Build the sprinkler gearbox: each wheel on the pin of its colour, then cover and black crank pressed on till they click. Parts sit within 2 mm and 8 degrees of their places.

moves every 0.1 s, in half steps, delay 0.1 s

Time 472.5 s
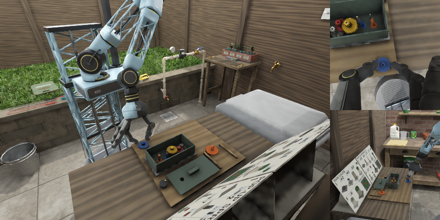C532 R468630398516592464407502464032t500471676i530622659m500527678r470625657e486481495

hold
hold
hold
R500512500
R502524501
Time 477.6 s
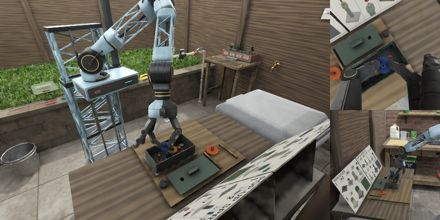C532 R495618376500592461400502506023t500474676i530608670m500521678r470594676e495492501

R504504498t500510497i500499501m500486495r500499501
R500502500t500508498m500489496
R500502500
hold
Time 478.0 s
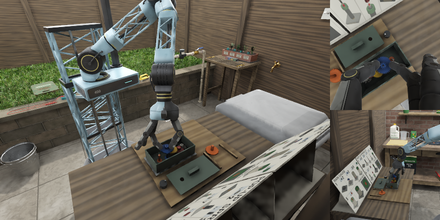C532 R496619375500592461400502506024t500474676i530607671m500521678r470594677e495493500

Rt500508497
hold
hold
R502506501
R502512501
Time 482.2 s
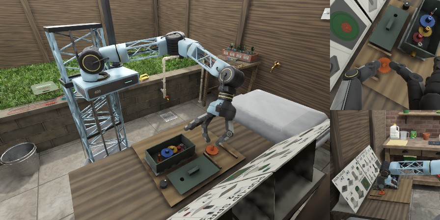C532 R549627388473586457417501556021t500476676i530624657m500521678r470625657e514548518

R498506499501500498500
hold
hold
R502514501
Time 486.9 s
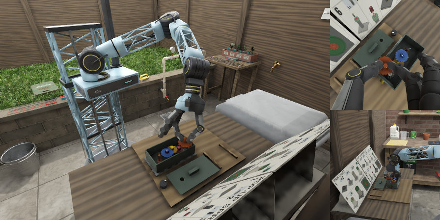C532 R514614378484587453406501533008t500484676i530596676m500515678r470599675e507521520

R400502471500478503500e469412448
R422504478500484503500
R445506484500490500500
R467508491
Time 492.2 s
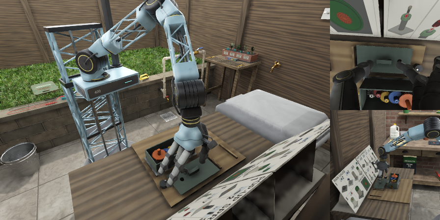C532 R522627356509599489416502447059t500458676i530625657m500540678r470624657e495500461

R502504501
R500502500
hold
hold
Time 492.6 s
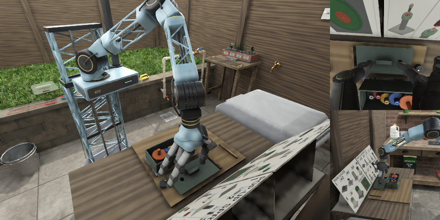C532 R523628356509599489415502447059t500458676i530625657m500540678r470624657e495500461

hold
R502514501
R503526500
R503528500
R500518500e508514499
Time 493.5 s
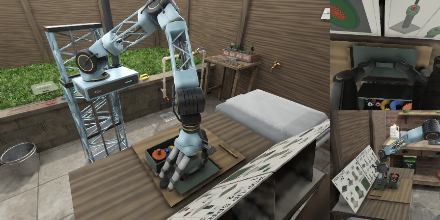C532 R523634357509599489416502447059t500458676i530625657m500540678r470624657e497503460

R500500500
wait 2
Rt500503500m500497500
Rt500505500m500495500
Rm500495500
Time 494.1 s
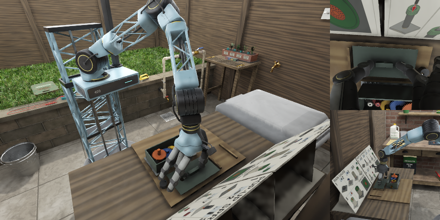C532 R523634357509599489415502447058t500458676i530625657m500540678r470624657e497503460

Rt500505500m500495500
Rt500505500m500495500
Rt500505500m500495500
Rt500501500m500499500
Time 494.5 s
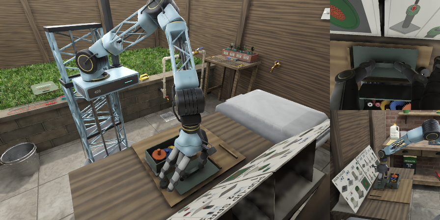C532 R523634357509599489415502447047t500463676i530625657m500534678r470624657e497503460

Rt500503499i500498502m500494498r500498501
Rt500506498i500493506m500489497r500493506
Rt500507498i500493506m500487497r500492506
Ri500492506m500488497r500492506
Rt500508498i500492506r500492506
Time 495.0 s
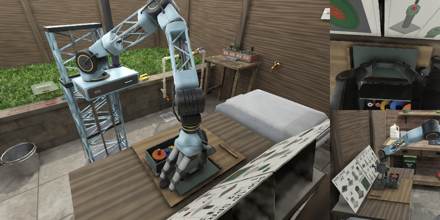C532 R523634357509599489415502447045t500464675i530620661m500533678r470618662e497503460

R500496500i500492506r500492505
R500488500i500492505r500492505
R500476500i500492505r500492505
R500464500i500492505r500492505
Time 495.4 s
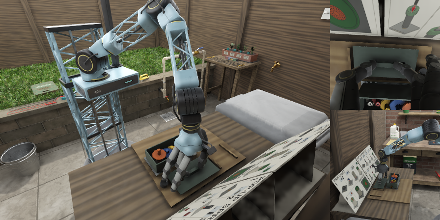C532 R523633357509599489415502447045t500464675i530610668m500533678r470609668e497503460

R500460500i500492505r500492505
R500466500i500493504r500491504
R500478500r500492504
hold
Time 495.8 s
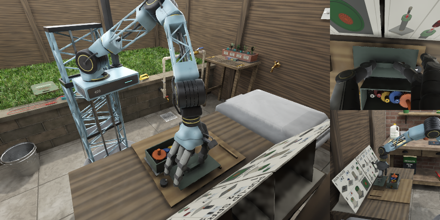C532 R523626356509599489415502447045t500464675i530601674m500533678r470600674e495499461

hold
Ri500498501
hold
R497496500
R492480504
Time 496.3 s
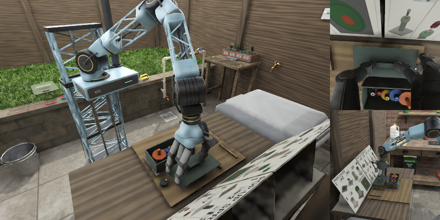C532 R523625356509599489415502447045t500464675i530598675m500533678r470595676e495498462

R481462509
R465446517e480458525
R453442520e474452528
R454452519e474456526
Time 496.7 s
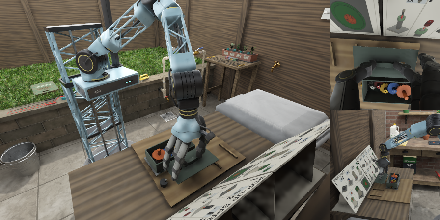C532 R520619358509599489416502447045t500464675i530597676m500533678r470595676e492493464

R464466516
R476486510
R486496505
R493504502
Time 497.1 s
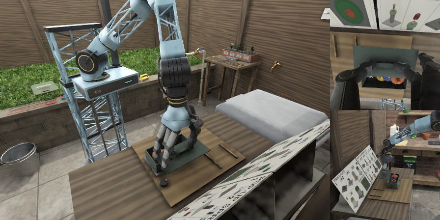C532 R512611362510599489416502447045t500464675i530597676m500533678r470595676e487486468

hold
hold
hold
R489500515
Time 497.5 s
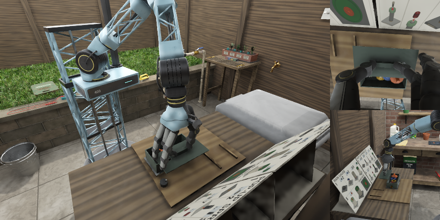C532 R511612362509599489416502447045t500464675i530597676m500533678r470595676e487486468

R479500532
R470500552
R465500559
R463502557e482470539
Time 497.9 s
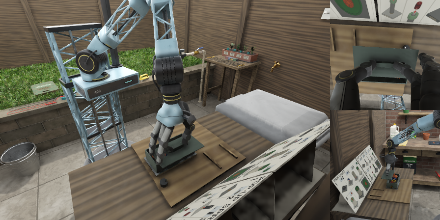C532 R507612369509599489416502447045t500464675i530597676m500533678r470595676e485482472

R468502551502498501500e485476534
R479510536
R489520519
R495524506
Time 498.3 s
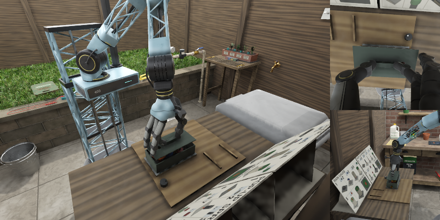C532 R501613378509599490416502446045t500464675i530597676m500533678r470595676e482477478

R500522500
R500520500
R498520499
R500516500
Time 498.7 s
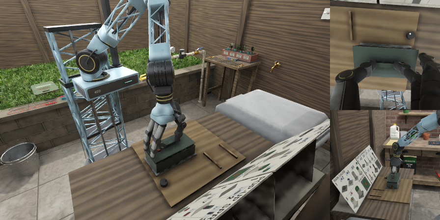C532 R501618379509599490416502446045t500464675i530597676m500533678r470595676e483479477

R500512500
hold
R500506500
hold
hold
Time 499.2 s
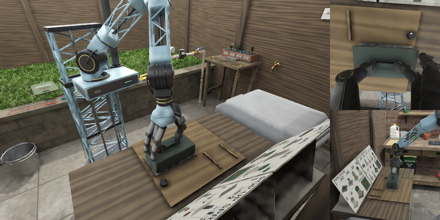C532 R501620378509599490416502446045t500464675i530597676m500533677r470595676e484480476

R500508500
R499512502
R499518502
R500522500
R499526502
R499528502
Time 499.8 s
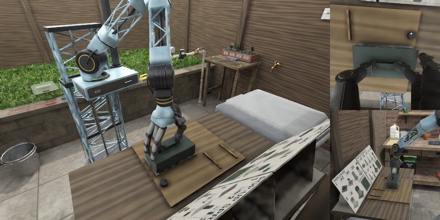C532 R501620378508599489416501446045t500464675i530597676m500532677r470595676e484480476

R499530502
hold
hold
R499528502
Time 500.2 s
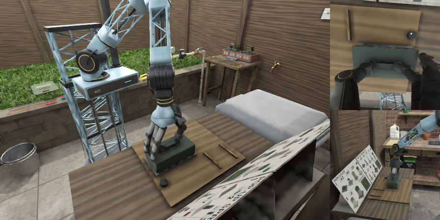C532 R501620378508599489416501446045t500464675i530597676m500532676r470595676e485480476

R499520502
R499512502
R499506502
R499500502
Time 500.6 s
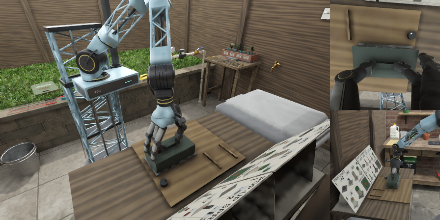C532 R501620378508599489416501446045t500464675i530597676m500533676r470595676e484480476

R499496502
R499494502
hold
hold
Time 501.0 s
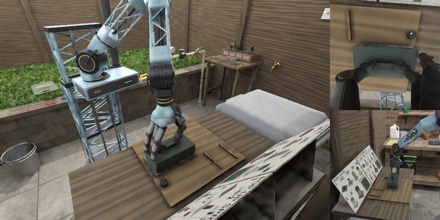C532 R501620378508599490416502446045t500464675i530597676m500533677r470595676e484479476

hold
Rt500504500m500494499
Rt500500499m500499500
Rt500499500m500501500
hold
Rt500499500m500501500
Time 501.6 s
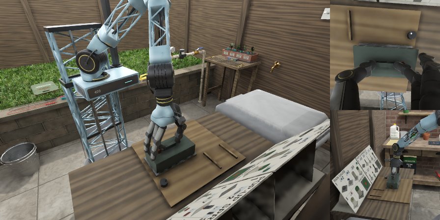C532 R501620379509599490416502446047t500463675i530597676m500534678r470595676e483479476

Rt500499500
Rm500501500
R500498500e504504505
R499488494
R496474485t500499500i500509495m500501500r500510495
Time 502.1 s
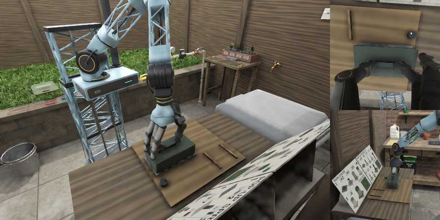C532 R501619379509599490416502446050t500462675i530597676m500536678r470595676e483479476

R492468470500490500500t500502500i500528481m500497500r500530481
R489476455502472504500t500506500i500526482m500493500
R485488435504456505500t500510500m500490500
R481500414504444508500t500511500m500489500
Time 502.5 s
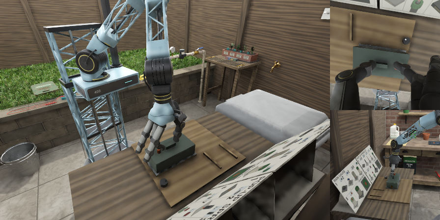C532 R500614372508599492423501436043t500465675i530622660m500531678r470622660e481478473

R477506402507438508500t500511500m500494500e494530396
R477512402507436508500t500504501m500495500e494540396
R481526414505444506500t500504500m500496500e495542408
R485542435502460504500t500501500m500497499e498542424
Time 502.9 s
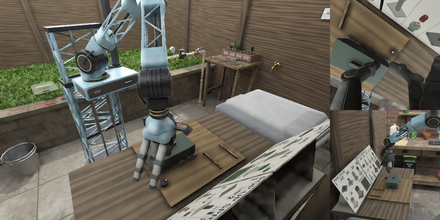C532 R496616353505600499457502410024t500475676i530625657m500523678r470624657e480483453

R491550459502478501500t500505499i500497502m500492498r500498502e504538446
R495550479500490500500t500499500i500500499m500500501r500500499
R499538492t500502499i500499500m500497499r500499500
R498524499t500500501i500502498m500502501r500502498
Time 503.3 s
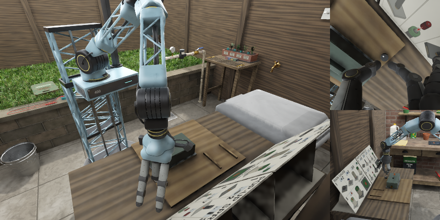C532 R494625346504600502471503404018t500477675i530623658m500519678r470622659e480491441

R500514500i500502499r500503497
Rr500503497
R500504500r500505496
Rr500505496
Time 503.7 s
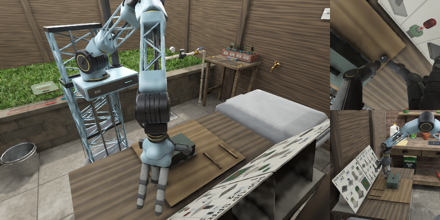C532 R494628345504600501471502404018t500477676i530625656m500519678r470619662e481493439

hold
hold
R502512501500500503500
R502524501501500506500
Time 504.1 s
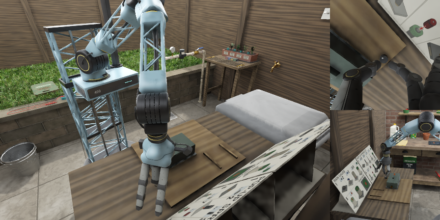C532 R494628345504600501471502404019t500477676i530625657m500519678r470624657e481493439

R503528500
R501520498
R498510499
R499506502
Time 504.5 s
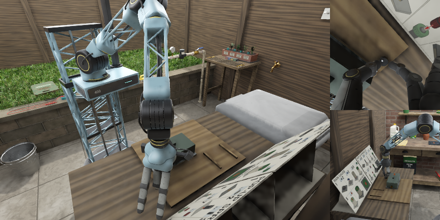C532 R494633345502600502471502404019t500477676i530625657m500519678r470624657e483497438

hold
hold
hold
R500502500
Rt500503500m500498500
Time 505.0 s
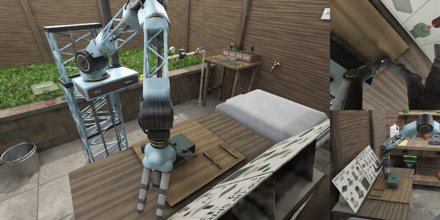C532 R494633346502600502471502404019t500477676i530625657m500519678r470625657e483497438

R500502500t500506500m500495500
hold
Rt500506500m500495500
Rt500507499m500500499
Rt500507499m500500499
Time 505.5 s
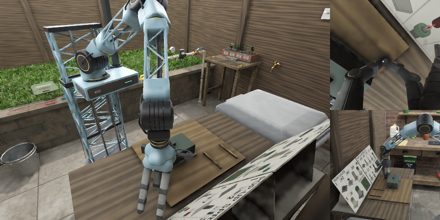C532 R494633346502600501471502404012t500482677i530625657m500517679r470625657e483497438

Rt500507499
Rt500505500
Rt500504498i500499501m500493498r500499501
Rt500508496i500495504m500485495r500495504
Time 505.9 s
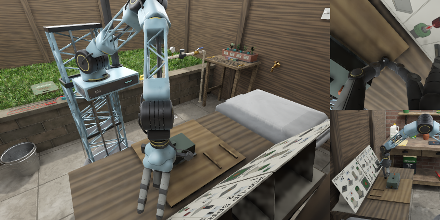C532 R494633346502600502471502404005t500488676i530625657m500517678r470625657e483497438

Rt500511494i500491507m500479491r500492506
Rt500512494r500493506
Ri500492506r500492506
R500494500i500492506r500492506
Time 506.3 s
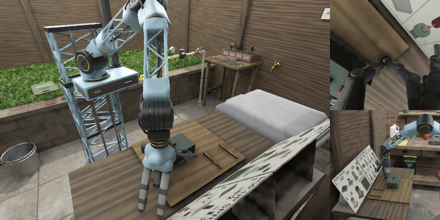C532 R494633345502600501471502404005t500488676i530617663m500516678r470618663e483497438

R500486500i500492505r500492506
R500470500i500492505r500492505
R499460502i500492505
R500462500i500492505r500497502
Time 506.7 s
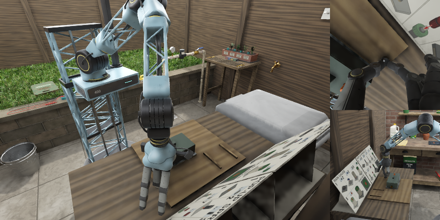C532 R494631345502600501471502404005t500488676i530608669m500516678r470609670e482495439

R500472500i500492504r500496502
R500486500e502498507
Ri500496502r500497501
Ri500496502r500497501
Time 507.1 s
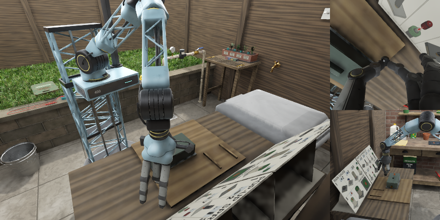C532 R494625345502600501471502404005t500488676i530598675m500516678r470602673e481492441

Ri500497501r500496502
Rr500495502
R499490502
R498472506r500497501
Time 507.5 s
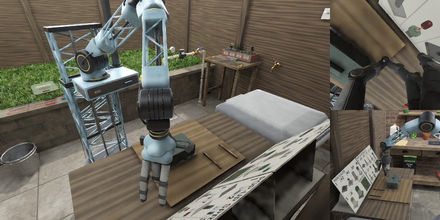C532 R494625346502600502471502404005t500488676i530594676m500516678r470597675e482493441

R495456521500508500500
R492450541500520500500
R490456562502536501500
R485460578502546501500
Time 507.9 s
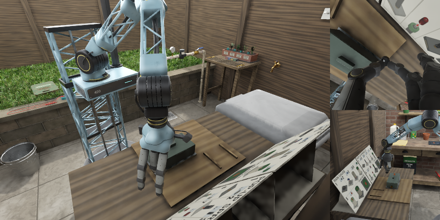C532 R493616351502600501462502407005t500488676i530594676m500516678r470595676e480487446

R484470583500550500500e503464581
R486478574500546500500
R489486556502536501500
R492494539502524501500
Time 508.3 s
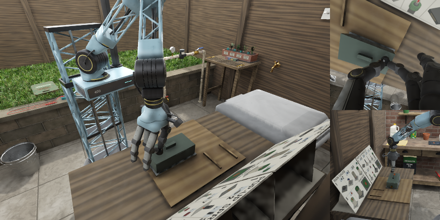C532 R490611366502600500434502425005t500488676i530594676m500516678r470595676e480479462

R493500527502512501500
R497504518
R499506509
hold
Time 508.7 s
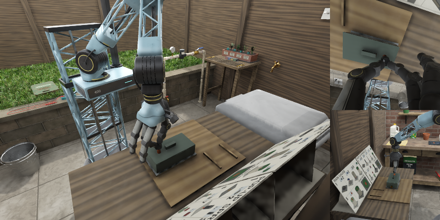C532 R489611371502600501428502430005t500488676i530594676m500516678r470595676e479477467

R500502500
hold
hold
hold
R502508501
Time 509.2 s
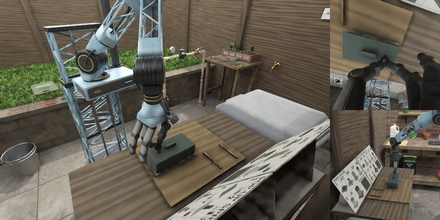C532 R489611372502600501429502430005t500488676i530594676m500516678r470595676e480477467

R502514501
R502516501
R500512500
R500512500
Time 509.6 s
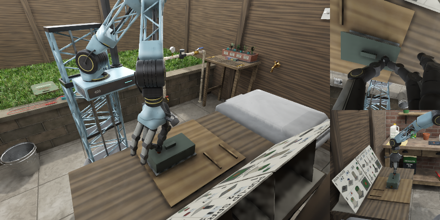C532 R489613372502600501429502430005t500488676i530594676m500516678r470595676e480478466

R500512500
R500512500
R498510499
hold
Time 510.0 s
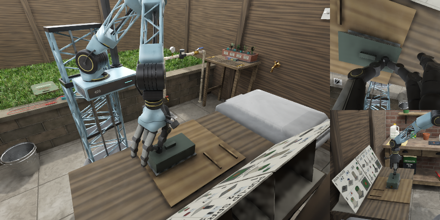C532 R489616372502600501429502430005t500488676i530594676m500516678r470595676e481479465

R500504500
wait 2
R500508500
R500512500
R500518500
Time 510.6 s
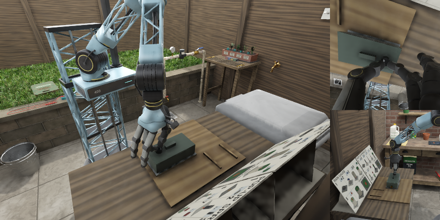C532 R489616372502600501429502430005t500488676i530594676m500516678r470595676e481480465

R500522500
R500526500
R502528501
R502530501e514518495
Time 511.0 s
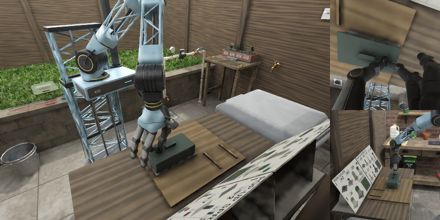C532 R489616371502600501429502430005t500487675i530594676m500516677r470595676e481480464

R502532501e515518496
R502530501e512516497
R502528501e509514494
R502520501e507510498
